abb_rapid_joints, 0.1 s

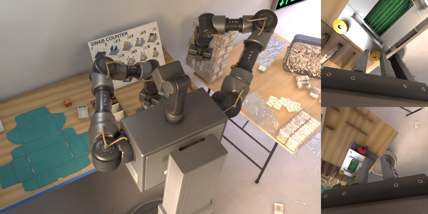R joints 140 53 -127 127 -77 25 22, 410 -370 311, 0 0 -100, -70 -71 0, 29. L joints 97 -18 -107 89 -71 7 -40, 403 -109 125, 0 0 -100, -84 -54 0, 28. Torso joints 741. Base. Camera -603 486 1557, 54 -35 -77, -49 -87 5
T_ROB_R: MoveAbsJ [139.7,52.6,-127.3,126.8,-77.1,25.0,22.2], vmax, fine, tool0;
T_ROB_R: g_MoveTo 28.8;
T_ROB_L: MoveAbsJ [97.4,-17.7,-107.0,89.2,-70.6,7.3,-40.1], vmax, fine, tool0;
T_ROB_L: g_MoveTo 28.4;
Set_torso [741.0];
Set_base [0.0,0.0,0.0];

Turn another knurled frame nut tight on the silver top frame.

T_ROB_R: MoveAbsJ [139.7,52.5,-127.3,126.7,-77.1,25.0,22.1], vmax, fine, tool0;
T_ROB_L: MoveAbsJ [97.7,-17.9,-107.2,89.3,-70.3,7.6,-42.4], vmax, fine, tool0;
T_ROB_L: g_MoveTo 0.4;
Set_base [0.1,0.0,0.0];
